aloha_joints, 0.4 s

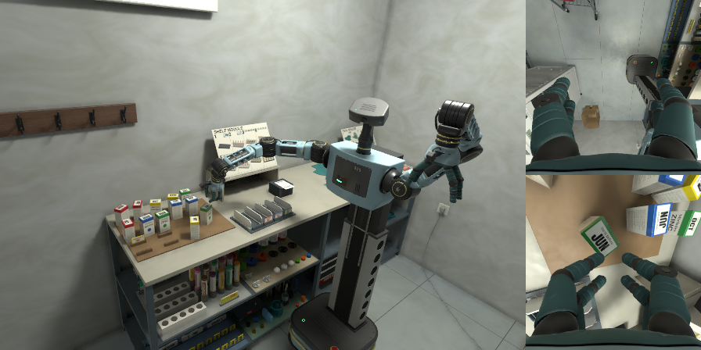R joints 84 62 -94 68 -111 84 -80, 524 -542 154, 0 -38 -93, -1 -93 38, 22, tips 19 -19 131, 19 19 131, -19 19 131, -19 -19 131. L joints 5 144 8 71 -39 115 -96, 342 438 581, 0 0 -100, 0 -100 0, 112, tips 19 66 131, 19 -66 131, -19 -66 131, -19 66 131. Torso joints 789. Base. Camera 1282 785 969, -58 -70 -40, -79 62 6
[0.087, 2.506, 0.145, 1.232, -0.685, 2.014, -1.667, 1.00, 0.019, 0.066, 0.131, 0.019, -0.066, 0.131, -0.019, -0.066, 0.131, -0.019, 0.066, 0.131, 1.471, 1.078, -1.648, 1.191, -1.940, 1.459, -1.396, 0.20, 0.019, -0.019, 0.131, 0.019, 0.019, 0.131, -0.019, 0.019, 0.131, -0.019, -0.019, 0.131, 0.789, 0.000, 0.000, 0.000]

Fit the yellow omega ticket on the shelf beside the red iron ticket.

[0.084, 2.507, 0.146, 1.229, -0.685, 2.014, -1.668, 1.00, 0.019, 0.066, 0.131, 0.019, -0.066, 0.131, -0.019, -0.066, 0.131, -0.019, 0.066, 0.131, 1.471, 1.075, -1.648, 1.186, -1.939, 1.459, -1.398, 0.20, 0.019, -0.020, 0.131, 0.019, 0.019, 0.131, -0.019, 0.019, 0.131, -0.019, -0.019, 0.131, 0.789, 0.084, 0.000, -0.001]
